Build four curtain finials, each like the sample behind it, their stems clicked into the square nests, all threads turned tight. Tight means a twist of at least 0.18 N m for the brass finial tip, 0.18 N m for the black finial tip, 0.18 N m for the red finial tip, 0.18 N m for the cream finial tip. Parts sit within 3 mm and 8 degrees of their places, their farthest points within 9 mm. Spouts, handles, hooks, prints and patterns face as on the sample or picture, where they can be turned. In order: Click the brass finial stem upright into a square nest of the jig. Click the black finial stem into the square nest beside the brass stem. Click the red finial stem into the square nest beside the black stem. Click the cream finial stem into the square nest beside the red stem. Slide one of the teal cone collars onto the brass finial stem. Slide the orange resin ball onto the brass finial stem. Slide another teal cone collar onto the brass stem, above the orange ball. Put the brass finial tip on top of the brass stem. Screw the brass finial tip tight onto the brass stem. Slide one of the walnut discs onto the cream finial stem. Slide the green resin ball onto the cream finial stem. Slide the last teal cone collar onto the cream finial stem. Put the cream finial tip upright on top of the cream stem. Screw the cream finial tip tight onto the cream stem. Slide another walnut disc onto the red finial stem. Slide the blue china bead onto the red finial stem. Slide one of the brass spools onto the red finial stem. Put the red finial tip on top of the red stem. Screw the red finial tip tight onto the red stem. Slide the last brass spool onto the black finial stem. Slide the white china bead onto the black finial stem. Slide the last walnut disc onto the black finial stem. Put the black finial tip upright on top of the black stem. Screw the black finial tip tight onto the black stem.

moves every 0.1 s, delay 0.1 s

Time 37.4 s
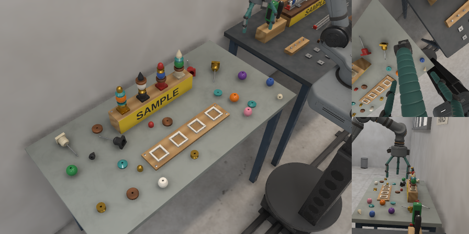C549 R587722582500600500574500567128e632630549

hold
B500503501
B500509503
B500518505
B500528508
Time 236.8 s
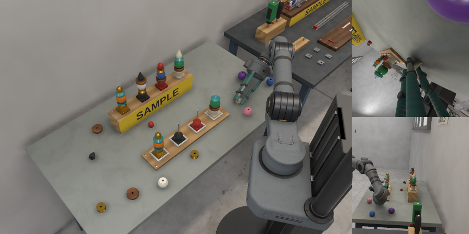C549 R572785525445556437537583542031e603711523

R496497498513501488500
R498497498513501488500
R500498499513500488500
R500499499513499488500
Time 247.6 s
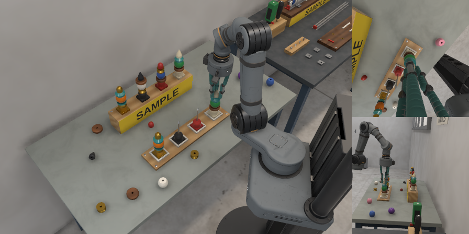C549 R541755505500600500597500525025e554648457

R500500500500551500500
R500500500500552500500
R500500500500552499500
R500500500500552499500
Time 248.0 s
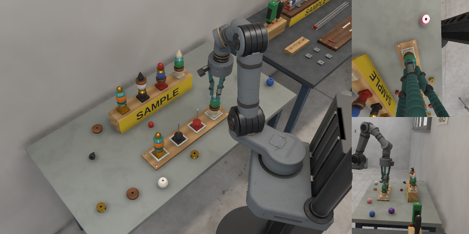C549 R541755505500600500586500449025e552649456

R500500500500551500500
R501500500500551500500
R500500500500552500500
R500500500500551499500
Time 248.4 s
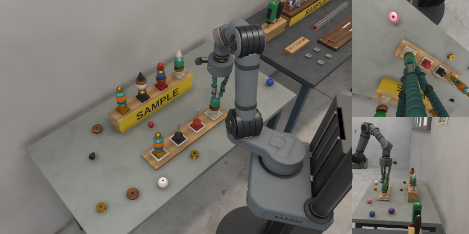C549 R541755505500600499526500403025e550650456

R500500500500552499500
R500500500500552500500
R500500500500551500500
R500500500500551499500
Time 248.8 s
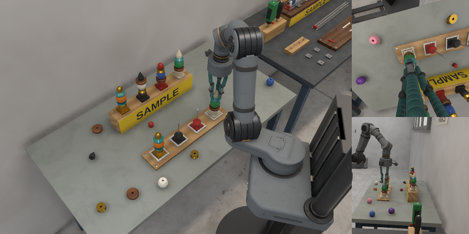C549 R541755505500600500450499414025e549651455

R500500500500548499500
R500500500500530499500
R501500501500510500500
hold
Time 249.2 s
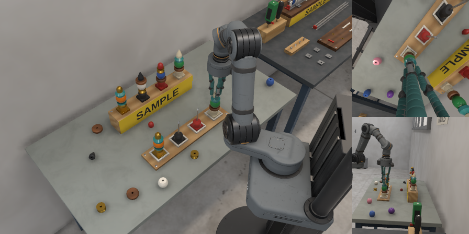C549 R540755504500600500417500445025e548651454

hold
R500500500500500499500
R500500500500499500510
R500500500500488500508
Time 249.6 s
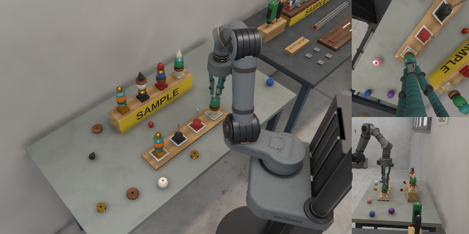C549 R541755505500600499417500445025e548651455

R500500500500475500500
R500500500500461500500
R500500500500452500500
R500500500501448500500
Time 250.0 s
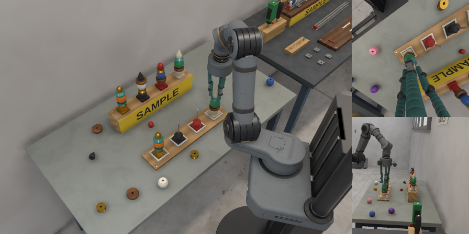C549 R541755505500600499458500409033e549651455

R500500500500447500500
R500500500500446500500
R500500500500446501500
R500500500500447501500
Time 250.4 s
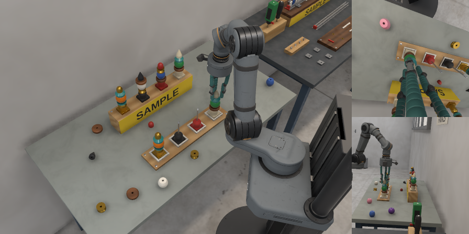C549 R541755505500600500537500407033e550650455

R500500500500447500500
R500500500500447500500
R500500500500447500500
R501500500499446500500
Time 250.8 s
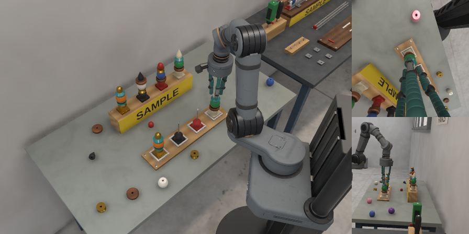C549 R540755505500600500593500462033e552649456

R500500500499446500500
R500500500500446501500
R500500500500446501500
R500500500500447500500
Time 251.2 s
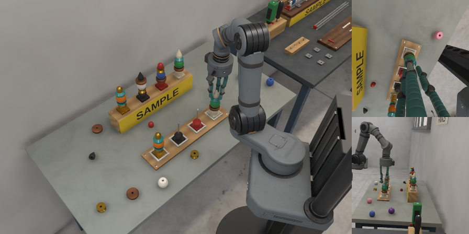C549 R541755505500600500595500533033e553648457

R500500500500447500500
R500500500500447500500
R500500500499446500500
R500500500499447500500
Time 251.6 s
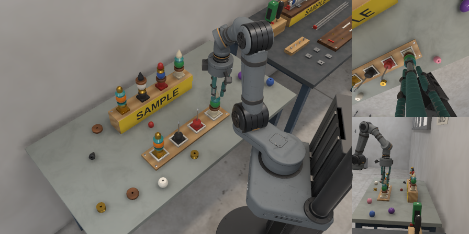C549 R541755505500600500532500595033e557648459

R500500500500447501500
R500500500500447501500
R500500500500447500500
R500500500500447500500
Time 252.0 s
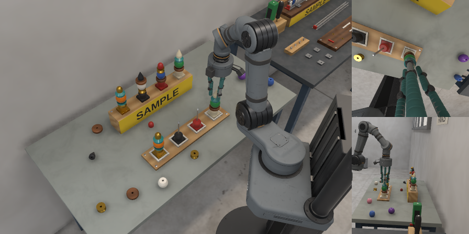C549 R541755505500600500453500588033e560648460

R500500500500447500500
R500500500500447501500
R500500500500450501500
R500500500500470500500
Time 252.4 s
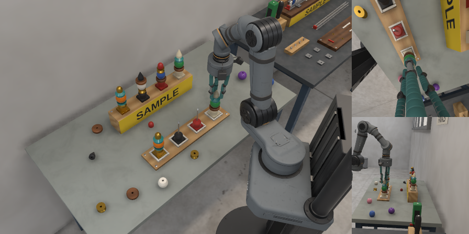C549 R541755505500600500404500529033e563647462

R500500500500490500500
hold
R500500500500500500500
R500500500500502500488
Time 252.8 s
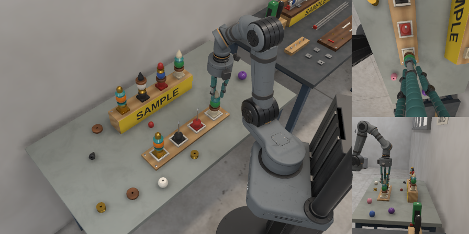C549 R541755504500600500402500520033e564647462

R500500500500512500500
R500500500500525500500
R500500500500539500500
R500500501500549500500
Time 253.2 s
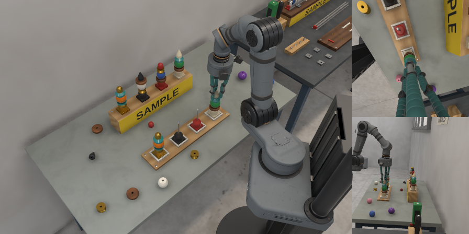C549 R541755504500600500411500545025e563647461

R500500501500552500500
R500500501500553500494
R500500501500554500500
R500500501500554500500
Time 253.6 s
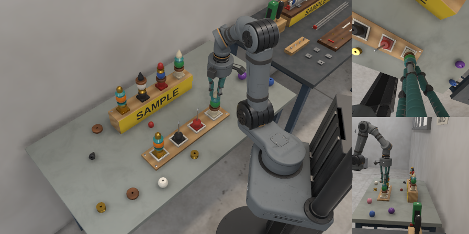C549 R541755504500600500469500595025e560647460

R500500501500554500500
R500500501500553500500
R500500501500553500500
R501500501500554500500
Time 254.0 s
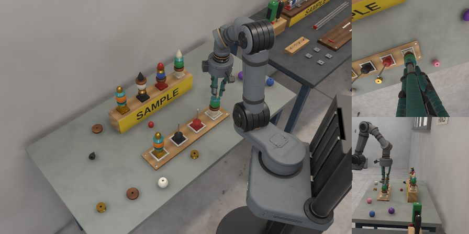C549 R540755504500600500556500583025e556648458

R501500501500554500500
R501500501500553500500
R501500501500553500500
R501500501499554500500
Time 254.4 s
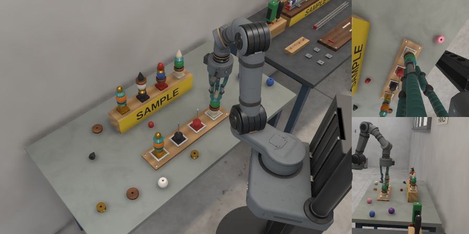C549 R540755504500600500599500516025e553648457

R501500501500554500500
R501500501500554499500
R501500501500553499500
R501500500500553499500
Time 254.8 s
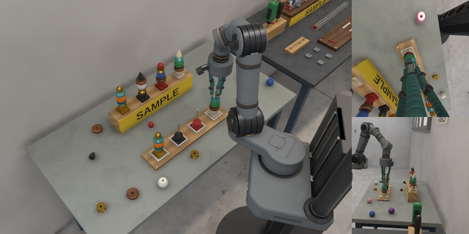C549 R540755504500600500579500439025e551649456

R501500500500554500500
R501500500500553499500
R500500500500554499500
R501500500500554500500
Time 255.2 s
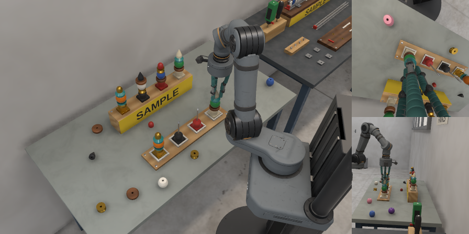C549 R540755504500600500510500400025e549650455

R501500500500553500500
R500500501500553499500
R500500501499553499500
R500500500500549500500
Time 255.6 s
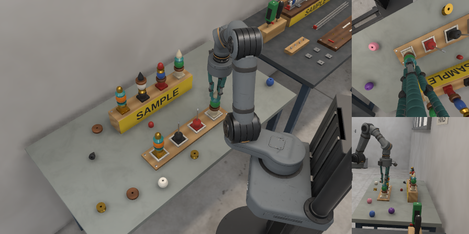C549 R541755504500600500435500424025e548651455

R500500500500531500500
R500500501500511500500
R500500501500502500500
hold
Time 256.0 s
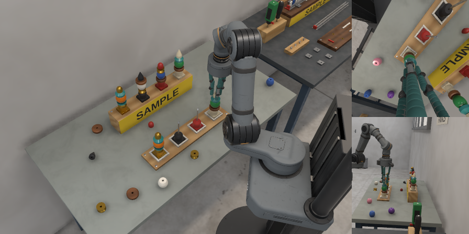C549 R541755504500600500416500445025e548651454

R500500501500498500510
R500500501500488500506
R500500501500475500500
R500500499500461500500
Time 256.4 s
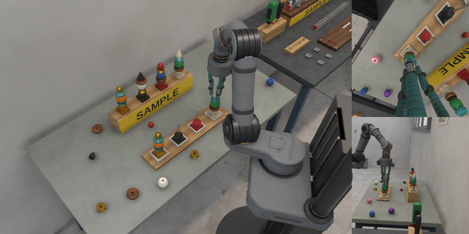C549 R541755505500600500428500431031e548651455

R500500499500451500500
R500500500500447500500
R500500500500446500500
R500500500500447500500
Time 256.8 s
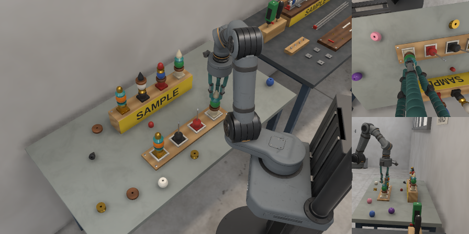C549 R541755505500600500497500400031e549650455

R500500500500447500500
R500500500499447500500
R500500500499447501500
R500500500500447501500
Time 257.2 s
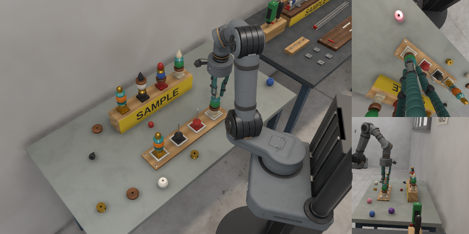C549 R541755505500600500570499429031e550649456

R500500500500446500500
R500500500500446500500
R500500500500447501500
R500500500500447501500
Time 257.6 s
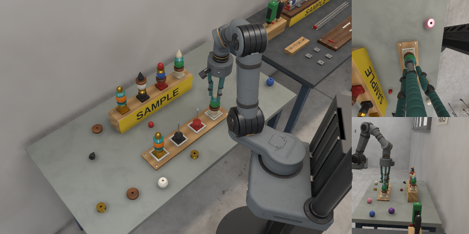C549 R540755505500600500600500503031e552649457

R500500500500447500500
R500500500500447500500
R500500500500447500500
R500500500499447500500
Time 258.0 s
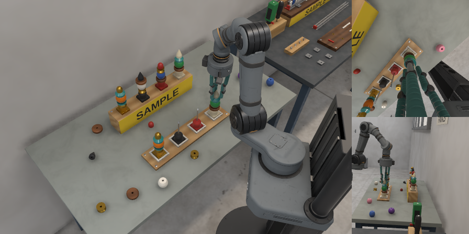C549 R541755505500600500567500574031e555648458

R500500500499447500500
R500500500500447501500e511499505
R500500500500446501500
R501500500500446500500
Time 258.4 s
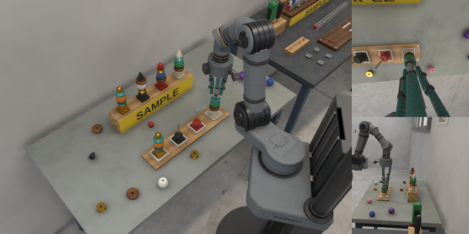C549 R541755505500600500493500600031e559648460

R500500500500446500500
R499500500500447500500
R500500500500447501500
R500500500500447501500
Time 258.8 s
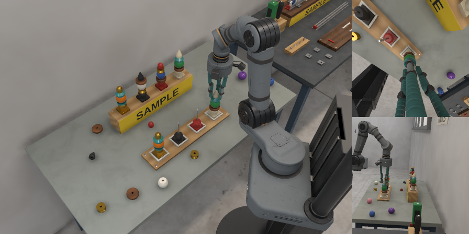C549 R541755505500600500423500563031e562647461

R500500500500450500500
R500500500500469500500
R500500500500490500500
hold
